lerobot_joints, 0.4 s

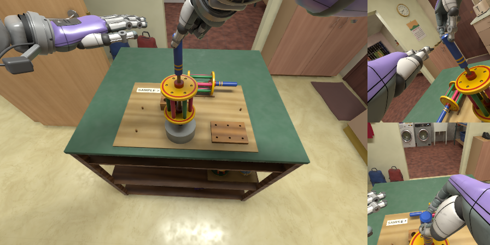R joints 139 31 -97 119 61 -72 131, 513 33 380, 21 54 -82, 93 -37 0, 7, tips 15 32 124, 15 63 125, 6 45 62, -10 42 56. L joints 116 78 -88 122 94 -27 -2, 504 175 328, 33 -33 -88, -63 62 -47, 30, tips 55 -104 75, 27 -144 96, 4 -153 102, -18 -145 97. Torso joints 435. Base. Head 3 53. Camera 158 4 549, 60 3 -80, 5 -100 0
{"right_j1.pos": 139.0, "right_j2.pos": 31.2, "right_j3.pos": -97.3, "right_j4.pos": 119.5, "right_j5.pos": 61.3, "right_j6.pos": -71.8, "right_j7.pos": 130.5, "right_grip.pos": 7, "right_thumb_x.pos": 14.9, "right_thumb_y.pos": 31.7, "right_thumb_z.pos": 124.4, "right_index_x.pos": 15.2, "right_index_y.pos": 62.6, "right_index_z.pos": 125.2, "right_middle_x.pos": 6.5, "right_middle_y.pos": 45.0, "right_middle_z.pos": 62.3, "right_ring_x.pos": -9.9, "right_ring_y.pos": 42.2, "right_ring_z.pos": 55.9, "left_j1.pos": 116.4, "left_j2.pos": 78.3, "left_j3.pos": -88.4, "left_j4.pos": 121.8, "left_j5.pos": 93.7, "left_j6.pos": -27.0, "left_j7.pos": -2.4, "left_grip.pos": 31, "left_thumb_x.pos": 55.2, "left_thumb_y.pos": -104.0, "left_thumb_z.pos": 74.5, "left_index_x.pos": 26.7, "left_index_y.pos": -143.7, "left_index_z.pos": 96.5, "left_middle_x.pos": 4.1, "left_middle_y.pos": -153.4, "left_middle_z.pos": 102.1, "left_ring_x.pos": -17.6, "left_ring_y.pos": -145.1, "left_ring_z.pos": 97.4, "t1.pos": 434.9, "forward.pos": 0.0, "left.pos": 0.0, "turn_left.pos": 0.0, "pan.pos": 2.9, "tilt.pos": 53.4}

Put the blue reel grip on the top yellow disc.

{"right_j1.pos": 138.4, "right_j2.pos": 31.1, "right_j3.pos": -97.6, "right_j4.pos": 119.7, "right_j5.pos": 60.6, "right_j6.pos": -71.8, "right_j7.pos": 131.0, "right_grip.pos": 0, "right_thumb_x.pos": 16.7, "right_thumb_y.pos": 46.3, "right_thumb_z.pos": 120.3, "right_index_x.pos": 17.4, "right_index_y.pos": 48.9, "right_index_z.pos": 120.7, "right_middle_x.pos": 6.5, "right_middle_y.pos": 45.0, "right_middle_z.pos": 62.2, "right_ring_x.pos": -9.9, "right_ring_y.pos": 42.2, "right_ring_z.pos": 55.8, "left_j1.pos": 116.4, "left_j2.pos": 78.3, "left_j3.pos": -88.4, "left_j4.pos": 121.8, "left_j5.pos": 93.7, "left_j6.pos": -27.0, "left_j7.pos": -2.4, "left_grip.pos": 31, "left_thumb_x.pos": 55.1, "left_thumb_y.pos": -104.1, "left_thumb_z.pos": 74.5, "left_index_x.pos": 26.8, "left_index_y.pos": -142.9, "left_index_z.pos": 97.4, "left_middle_x.pos": 4.0, "left_middle_y.pos": -153.3, "left_middle_z.pos": 102.3, "left_ring_x.pos": -17.4, "left_ring_y.pos": -144.8, "left_ring_z.pos": 97.5, "t1.pos": 434.9, "forward.pos": 0.0, "left.pos": 0.1, "turn_left.pos": 0.0, "pan.pos": 2.9, "tilt.pos": 53.4}
